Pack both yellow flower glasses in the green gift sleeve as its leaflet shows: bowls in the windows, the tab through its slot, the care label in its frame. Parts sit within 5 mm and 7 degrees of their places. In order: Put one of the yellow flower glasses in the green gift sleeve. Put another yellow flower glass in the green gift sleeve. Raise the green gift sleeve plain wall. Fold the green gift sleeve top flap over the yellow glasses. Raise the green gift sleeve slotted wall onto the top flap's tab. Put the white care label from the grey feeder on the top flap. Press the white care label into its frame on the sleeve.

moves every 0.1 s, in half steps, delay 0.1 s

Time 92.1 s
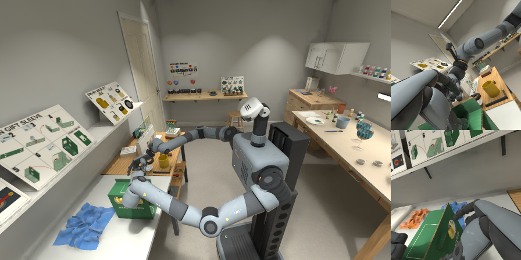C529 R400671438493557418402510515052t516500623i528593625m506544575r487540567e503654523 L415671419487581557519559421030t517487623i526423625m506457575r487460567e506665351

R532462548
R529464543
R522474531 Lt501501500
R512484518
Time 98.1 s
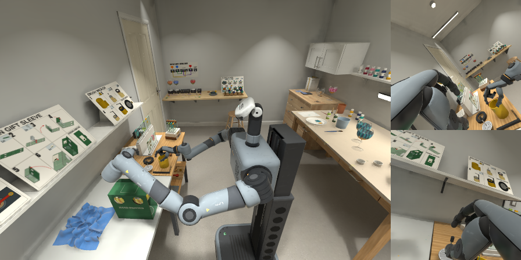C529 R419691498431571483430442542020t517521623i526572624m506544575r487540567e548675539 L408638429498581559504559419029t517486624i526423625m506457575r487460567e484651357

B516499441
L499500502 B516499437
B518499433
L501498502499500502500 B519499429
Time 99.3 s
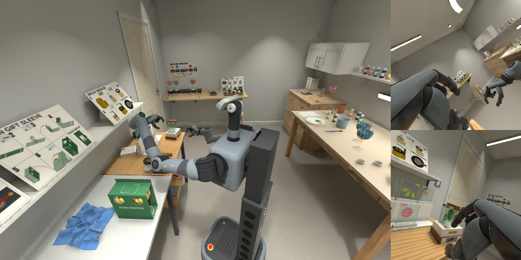C529 R475691586435571528470442575020t517521623i526572624m506544575r487540567e602675539 L424638537533581548454559433029t517486624i526423625m506457575r487460567e441651434

B522498415
B522498414
B523498414
B523498415
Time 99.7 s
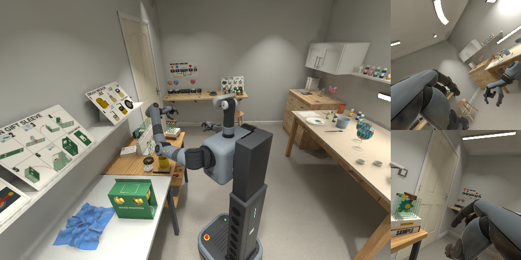C529 R511691608445571544490442581020t517521623i526572624m506544575r487540567e622675530 L450638574545581538438559447029t517486624i526423625m506457575r487460567e439651470

B522498418
B522498419
B521498420
B520498423
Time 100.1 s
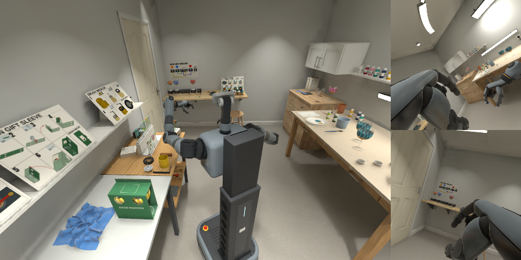C529 R555691620459571558513442580020t517521623i526572624m506544575r487540567e641675512 L487638605554581524426559467029t517486624i526423625m506457575r487460567e449651512

B520498426
B519498429
B518498432
B517498435
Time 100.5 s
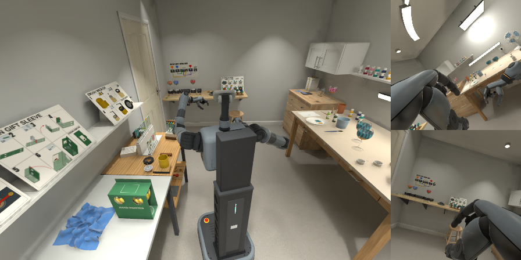C529 R591691621473571566531442575020t517521623i526572624m506544575r487540567e651675497 L522638621558581511421559484029t517486624i526423625m506457575r487460567e463651538

B516498440
R498498499 B515498444
B514498448
L496500499 B512498453
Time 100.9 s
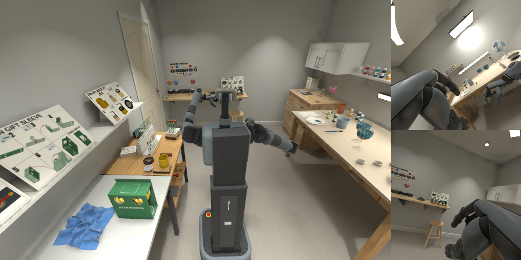C529 R620691615485571569544442568020t517521623i526572624m506544575r487540567e657675483 L552638628559581501419559499029t517486624i526423625m506457575r487460567e479651557

B511498458
R498500499 B510498463
B508498468
B507499473
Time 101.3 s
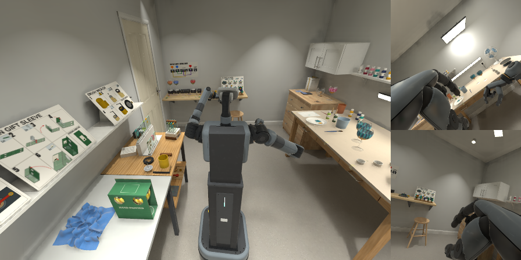C529 R637691610493570571551442563020t517521623i526572624m506544575r487540567e658675476 L570638630558581494419559508029t517486624i526423625m506457575r487460567e488651566

R498498499 B506499478
L498498499 B504499483
R498498501 L496498501 B502499489
B501499493
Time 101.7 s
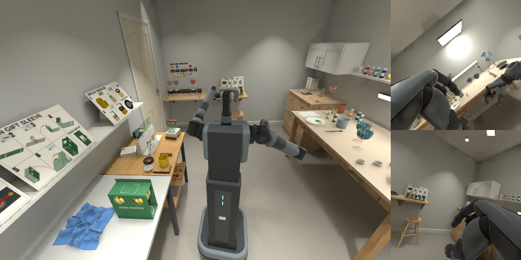C529 R647691606498571571555442560020t517521623i526572624m506544575r487540567e659675471 L582638630558581491420559513029t517486624i526423625m506457575r487460567e495651571

B502499497
B507499498
R500502500 L502502501 B514499499
B521499503
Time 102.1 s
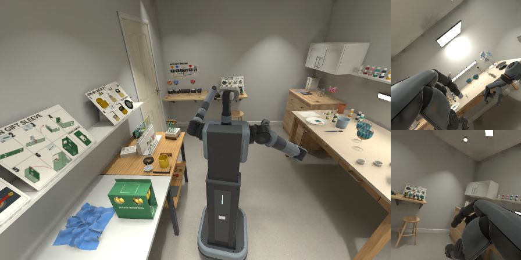C529 R649690605499570571556442559020t517521623i526572624m506544575r487540567e660675471 L584638631558581490420559514029t517486624i526423625m506457575r487460567e497651574

B527499507
B533499510
B539500511
B544500512
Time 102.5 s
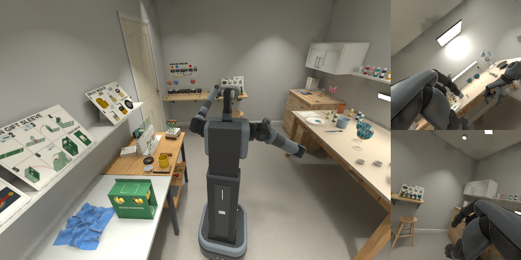C529 R654691614500570571557442558020t517521623i526572624m506544575r487540567e662675479 L589638641558581489421559516029t517486624i526423625m506457575r487460567e501651585

B549501511
B554501509
B558501508
B562502507
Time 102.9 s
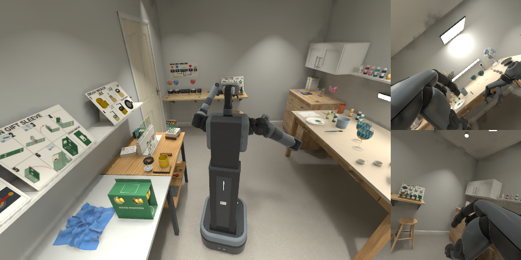C529 R658690639500570571557442558020t517521623i526572624m506544575r487540567e668675507 L594638665558581489420559515029t517486624i526423625m506457575r487460567e507651611

B565502507
B567502505
B569502502
B570502501
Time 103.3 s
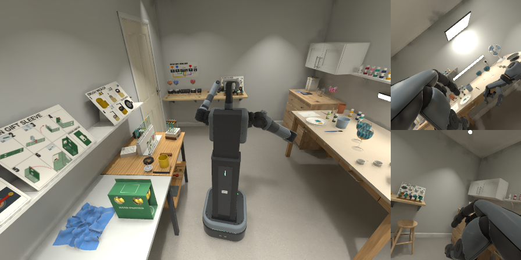C529 R663690664499570571556442559020t517521623i526572624m506544575r487540567e673675529 L598638689558581490420559514029t517486624i526423625m506457575r487460567e511651632

B572502500
B572502499
B571501498
B570501497
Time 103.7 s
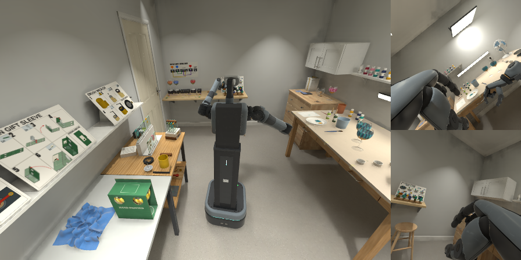C529 R669691699498571571556442559020t517521623i526572624m506544575r487540567e682675567 L604638724558581490420559514029t517486624i526423625m506457575r487460567e518651669

B568501497
B567501497
B564501497
B560501497
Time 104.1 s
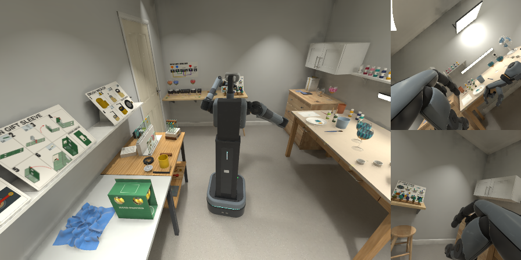C529 R675691724499571571556442559020t517521623i526572624m506544575r487540567e686675589 L610638749558581490420559514029t517486624i526423625m506457575r487460567e523651691

B556501497
B552501497
B547500497
B542500497
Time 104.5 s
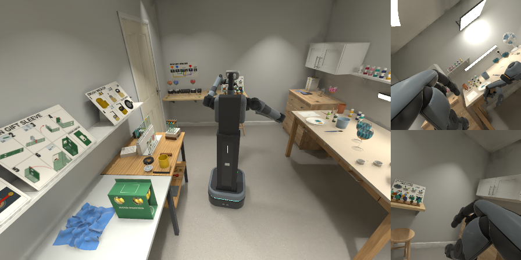C529 R681691750499571571556442559020t517521623i526572624m506544575r487540567e693675617 L616638775558581490420559514029t517486624i526423625m506457575r487460567e530651720

B537500498
B531500500
B524500499
B518500499
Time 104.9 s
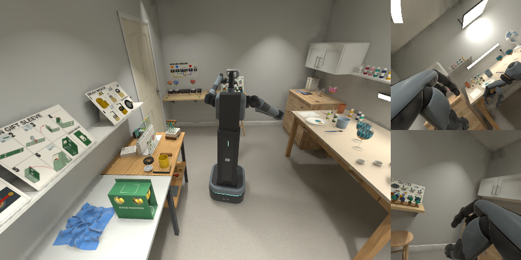C529 R685691763499571571556442559020t517521623i526572624m506544575r487540567e695675628 L620639789558581490420559514029t517486624i526423625m506457575r487460567e533651731

B512500499
B506500501
B502500503
B501500508
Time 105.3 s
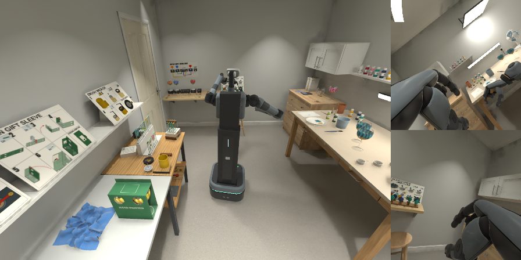C529 R687691768499571571556442559020t517521623i526572624m506544575r487540567e697675633 L622639794558581489420559515029t517486624i526423625m506457575r487460567e534651737

B502500514
B503501519
B505501523
R497500503 L498500501 B506501527
